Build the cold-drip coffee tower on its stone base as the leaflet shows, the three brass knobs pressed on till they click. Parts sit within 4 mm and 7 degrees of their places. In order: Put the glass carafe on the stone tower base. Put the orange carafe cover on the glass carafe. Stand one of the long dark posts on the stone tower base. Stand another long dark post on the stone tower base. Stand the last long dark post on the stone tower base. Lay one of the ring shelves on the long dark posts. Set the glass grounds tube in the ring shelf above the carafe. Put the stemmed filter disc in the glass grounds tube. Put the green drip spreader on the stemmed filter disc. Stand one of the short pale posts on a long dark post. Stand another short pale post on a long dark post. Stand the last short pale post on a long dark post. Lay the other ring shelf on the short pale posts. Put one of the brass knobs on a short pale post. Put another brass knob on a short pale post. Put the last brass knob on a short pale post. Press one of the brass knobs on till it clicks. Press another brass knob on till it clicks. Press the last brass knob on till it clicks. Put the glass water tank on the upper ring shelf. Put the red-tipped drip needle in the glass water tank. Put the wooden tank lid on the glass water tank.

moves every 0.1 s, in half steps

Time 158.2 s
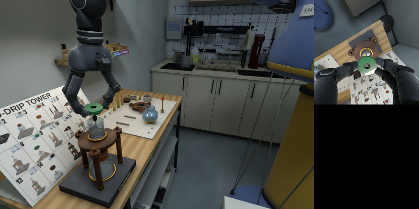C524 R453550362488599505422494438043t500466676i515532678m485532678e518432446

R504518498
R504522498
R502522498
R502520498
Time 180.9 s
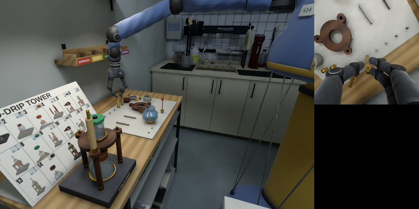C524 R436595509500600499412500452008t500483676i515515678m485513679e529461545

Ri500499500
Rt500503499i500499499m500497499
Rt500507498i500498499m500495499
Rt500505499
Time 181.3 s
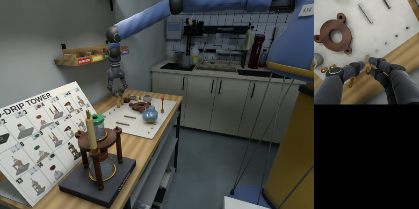C524 R436595509500600499412500452006t500484676i515514678m485512678e529461545

Ri500497499
hold
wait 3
R504480498e496494492
R502466494e494482492
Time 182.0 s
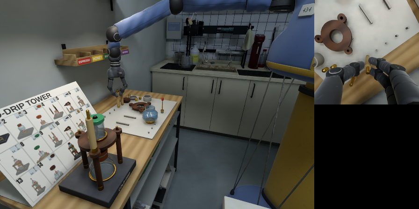C524 R436594509500600499412500452006t500484676i515514678m485511678e529460545

R503454482e495480490
R504456468
R502460460
R503476456
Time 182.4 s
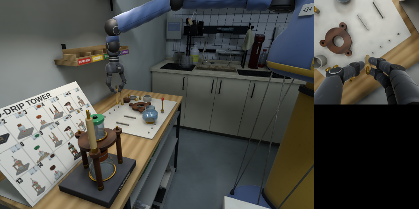C524 R436585502500600499412499452006t500484676i515514678m485511678e529455544

R504488470
R503494490
hold
hold
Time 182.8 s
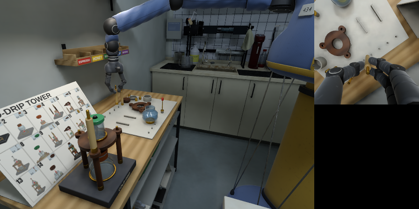C524 R436585500500600499412500452006t500484676i515514678m485511678e528455543

hold
hold
R504484466
R504472432
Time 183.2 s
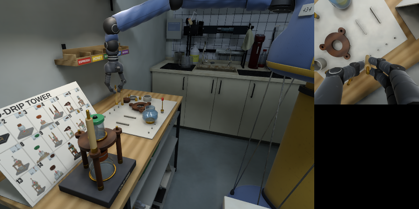C524 R436583496500600499412500452006t500484676i515514678m485511678e527455542

R504462404e475486444
R504458396e474484438
R504456394
R502456396
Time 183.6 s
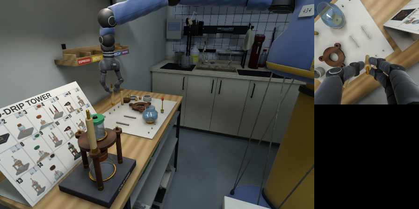C524 R436576478500600499412500452006t500484676i515514678m485511678e523451532

R504460396
R504458396e474488424
R504458396
R502458394
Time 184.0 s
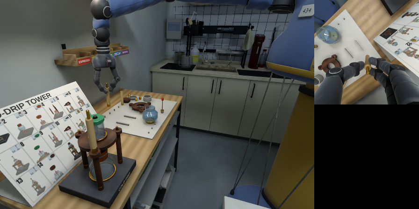C524 R436567453500600499412500452006t500484676i515514678m485511678e519447519

R504458394
R504458394e481488415
R504458394
R504458396e486476403
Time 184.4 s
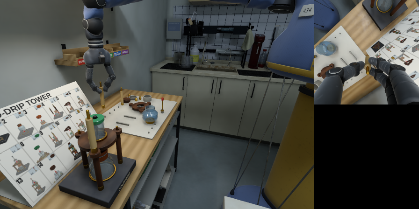C524 R436560434500600499412500452006t500484676i515514678m485511678e515444503

R504460396e490468397
R504456396500500500500
R504458396
R504458396
